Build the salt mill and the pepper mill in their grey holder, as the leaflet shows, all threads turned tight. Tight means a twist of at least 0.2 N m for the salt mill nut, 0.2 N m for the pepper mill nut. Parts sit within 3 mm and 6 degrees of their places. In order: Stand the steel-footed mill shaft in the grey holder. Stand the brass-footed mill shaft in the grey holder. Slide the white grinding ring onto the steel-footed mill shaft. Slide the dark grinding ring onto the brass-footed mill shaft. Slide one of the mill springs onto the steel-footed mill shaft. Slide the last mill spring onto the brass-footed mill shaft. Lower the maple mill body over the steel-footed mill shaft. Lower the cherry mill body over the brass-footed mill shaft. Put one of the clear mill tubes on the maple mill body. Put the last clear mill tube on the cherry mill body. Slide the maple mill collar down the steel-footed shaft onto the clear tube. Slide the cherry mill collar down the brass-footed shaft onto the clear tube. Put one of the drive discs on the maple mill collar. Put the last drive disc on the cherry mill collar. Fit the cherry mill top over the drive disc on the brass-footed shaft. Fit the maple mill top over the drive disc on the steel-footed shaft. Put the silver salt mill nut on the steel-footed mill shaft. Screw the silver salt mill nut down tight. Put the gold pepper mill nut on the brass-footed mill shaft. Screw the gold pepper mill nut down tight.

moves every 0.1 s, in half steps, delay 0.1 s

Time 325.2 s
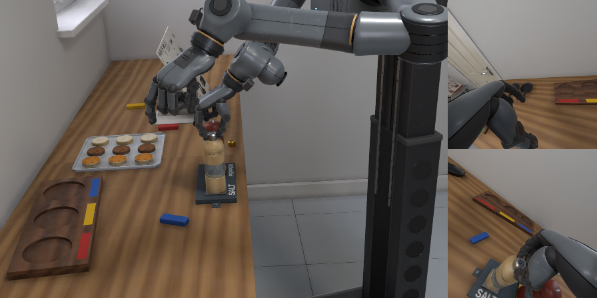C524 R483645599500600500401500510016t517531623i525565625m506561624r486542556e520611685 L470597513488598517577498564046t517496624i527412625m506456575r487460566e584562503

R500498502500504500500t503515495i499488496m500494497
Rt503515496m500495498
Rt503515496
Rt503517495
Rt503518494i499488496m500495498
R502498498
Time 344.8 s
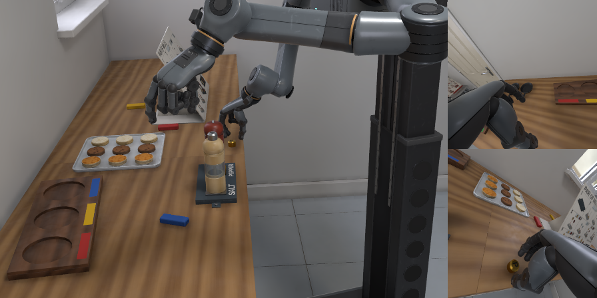C524 R495682681500600500415500552038t516520624i526574625m506574625r487540567e552594739 L470597513488598517577498564046t517496624i527412625m506456575r487460566e584562503

R498520498
R500512500
R500506500
hold
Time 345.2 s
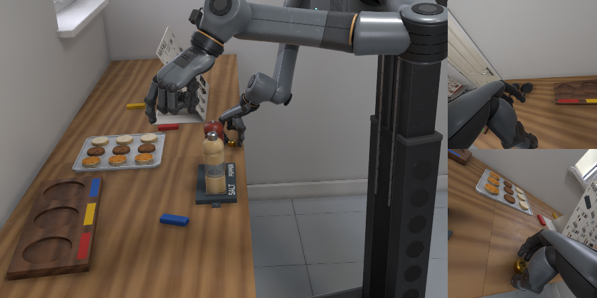C524 R494686680500600500415500552038t516520624i526574625m506574625r487540567e552596738 L470597513488598517577499564046t517496624i527412625m506456575r487460566e584562503

hold
Rt501508500i499493500m500495500
Rt501512500i499488500m500489500
Rt500507500i499492500m500489500
Rt500506500i499494500m500495500
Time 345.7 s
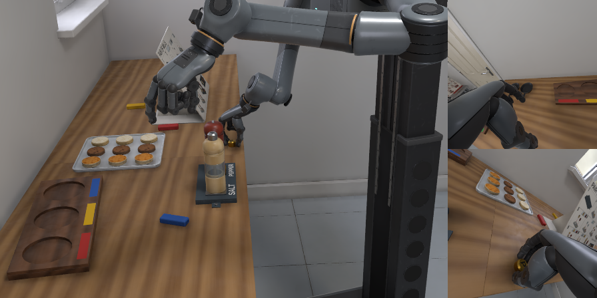C524 R494686680500600500415500552021t517527624i525565625m506565625r487540567e552596738 L470597513488598517577498564046t517496624i527412625m506456575r487460566e584562503

Rt500503499i500497499m500500499
Rt501508498i500496499m500498499r500500498
Rt501513496i500494498m500495498r500500497
Rt501510497i500495498m500496498r500500497
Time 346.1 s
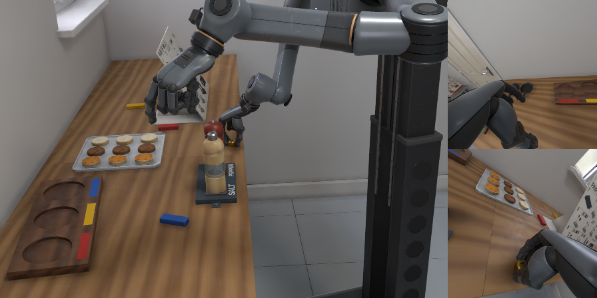C524 R494686680500600500415500552019t517529624i525564625m506565624r487540565e552596738 L470597513488598517577498564046t517496624i527412625m506456575r487460566e584562503

Rt501510497i500494498m500495498r500500497
Rr500500497
Rm500496499r500500497
hold
Rr500500497
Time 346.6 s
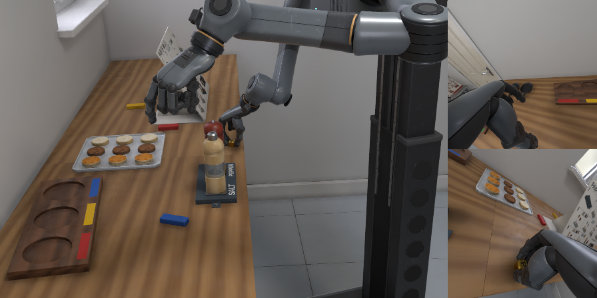C524 R494686680500600500415500552018t517529623i525564625m506565624r487540561e552596738 L470597513488598517577498564046t517496624i527412625m506456575r487460566e584562503

R500498500e494496501
R500494500
R500486500r500501498
R500474500500498500500
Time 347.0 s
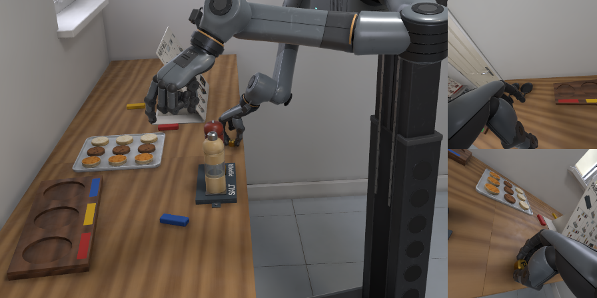C524 R494685680500600500415500552018t517529623i525564625m506565624r487540558e552595738 L470597513488598517577498564046t517496624i527412625m506456575r487460566e584562503

R500462500500492500500
R500452500500482500500m500495499r500501499
R498450496500472500500t501511497i499493498m500494498
R491452491500466500500t501513497r500501499e479450526
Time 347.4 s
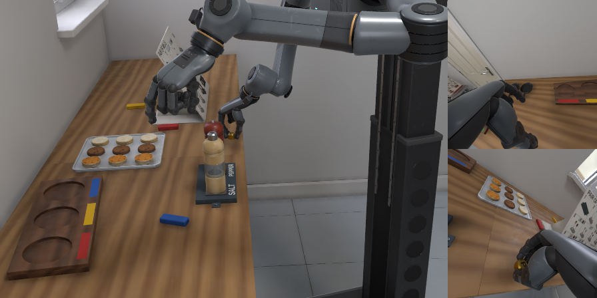C524 R494676680500600500410500544018t517529623i525564625m506565625r487542557e551588743 L470597513488598517577498564046t517496624i527412625m506456575r487460566e584562503

R484458482500464500500i499492498e472456519
R477464470500464500500
R472470463500464500500
R470470461500462500500
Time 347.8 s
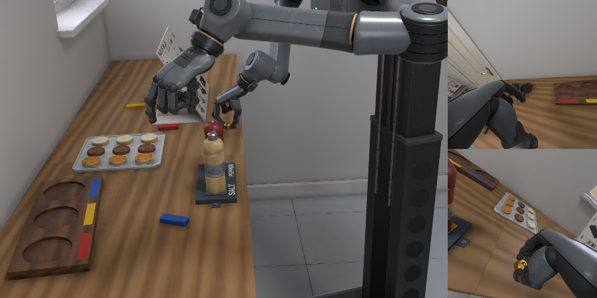C524 R490668675500600500402500518018t516529624i525563625m506564624r486543556e545581746 L470597513488598517577498564046t517496624i527412625m506456575r487460566e584562503

R470470461500462500500
R470472461500464500500
R470472463500464498500
R470472461498464498500
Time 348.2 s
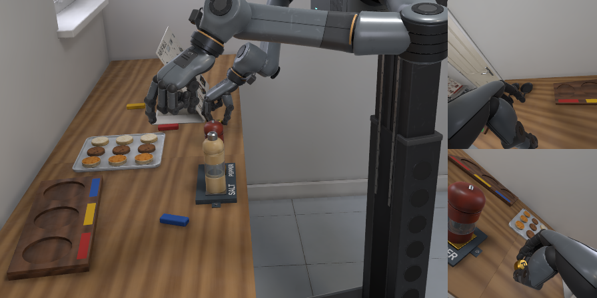C524 R484662667500600501400500490018t516529624i525563625m506564624r486543556e538577746 L470597513488598517577499564046t517496624i527412625m506456575r487460566e584562503

R470470461498464500500
R472470461500462500500e463478494
R472470461500462500500e461476492
R470472461500464500500e461478490
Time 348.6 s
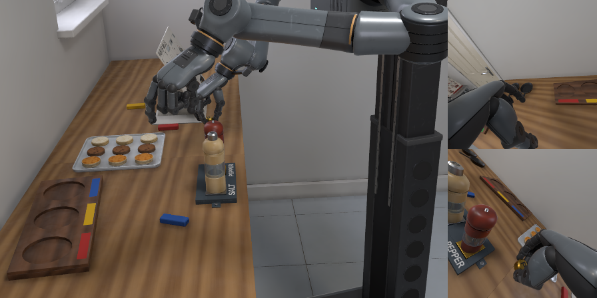C524 R477656659500600501407501463018t516529624i525563625m506564624r486543556e531573745 L470597513488598517577498564046t517496624i527412625m506456575r487460566e584562503

R470472461500464500500
R470472461500462500500
R470472461498464500500
R472472461500464498500
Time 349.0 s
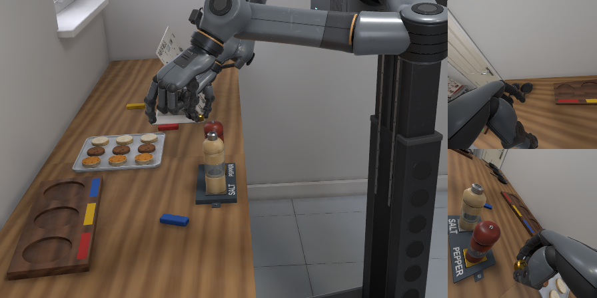C524 R471650650500600501421500439018t516529624i525563625m506564624r486543556e522568741 L470597513488598517577499564046t517496624i527412625m506456575r487460566e584562503

R474470461500462500500
R476470462500462500500
R488474465500464500500
R504474465500464500500
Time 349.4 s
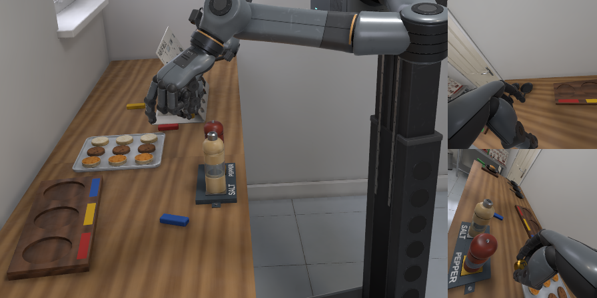C524 R465644642500600501441500419018t516529624i525563625m506564624r486543556e513563737 L470597513488598517577499564046t517496624i527412625m506456575r487460566e584562503

R523476467500464500500
R535476470500462500500
R541478471500462500500e481466490
R541480473500466498500
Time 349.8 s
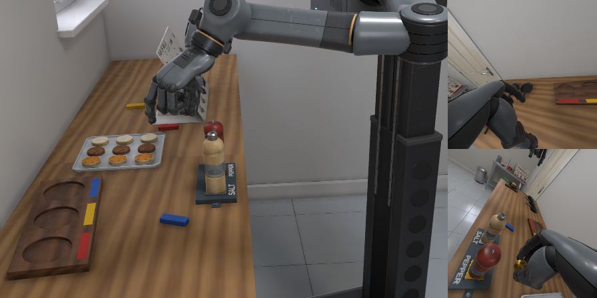C524 R470639635500600500465500406018t516529624i525563625m506564624r486543556e509557734 L470597513488598517577498564046t517496624i527412625m506456575r487460566e584562503

R534488476500472498500
R524502483500480500500
R515510490500488500500t503514496m500493497
R506510495
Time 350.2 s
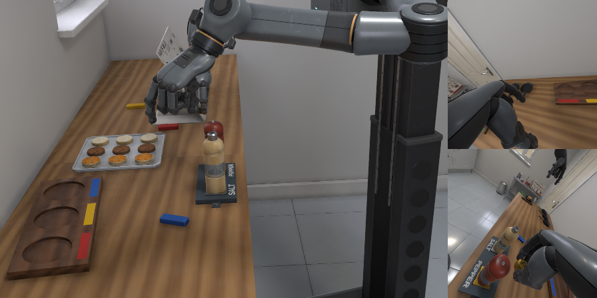C524 R477638630500600500483500401018t516529624i525563625m506564624r486543556e506555732 L470597513488598517577498564046t517496624i527412625m506456575r487460566e584562503

R500508500
hold
hold
hold
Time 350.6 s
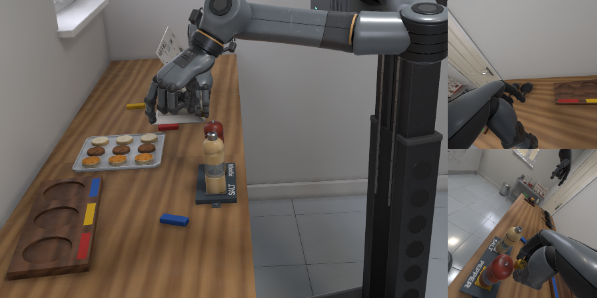C524 R477639630500600500484500401018t518529624i525563625m506564624r486543556e506556732 L470597513488598517577498564046t517496624i527412625m506456575r487460566e584562503

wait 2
R508500499
R514502499t501513496m500494498
R520506498
R526506497
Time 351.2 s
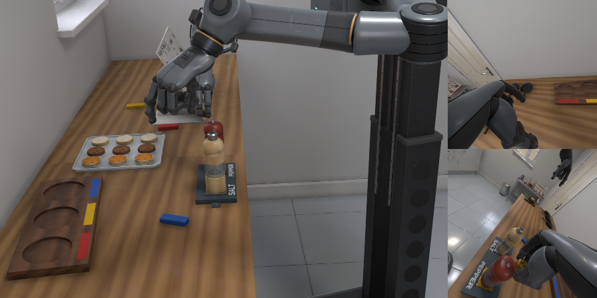C524 R479640630500600500484500401018t517529623i525563625m506564624r486543556e507557732 L470597513488598517577498564046t517496624i527412625m506456575r487460566e584562503

R524506497
R516508500
R508508499
R502508500
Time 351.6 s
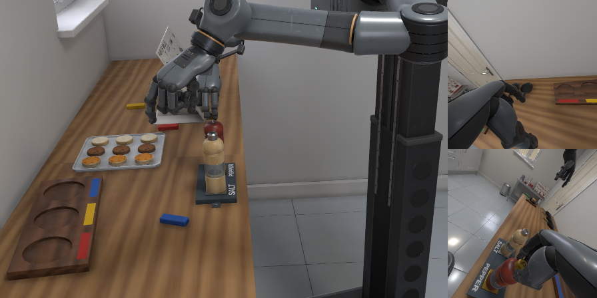C524 R483641629500600500484500401018t517529623i525563625m506564624r486543556e508559733 L470597513488598517577498564046t517496624i527412625m506456575r487460566e584562503

R500508500
R500508500
hold
R502502500
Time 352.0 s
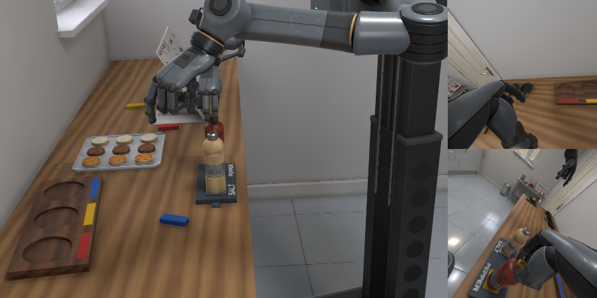C524 R483643630500600500484500401018t517529623i525563625m506564624r486543556e508560732 L470597513488598517577498564046t517496624i527412625m506456575r487460566e584562503

R502500500
hold
hold
R500500500500514500500
R500500500500530500500
